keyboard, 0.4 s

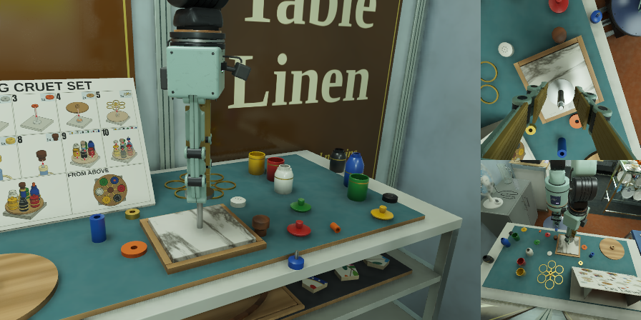R -67 259 640, 1 100 -1, -4 -1 -100, 53. Camera 381, 1 32 95, 100 -3 0

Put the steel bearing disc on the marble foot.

> f52 x4
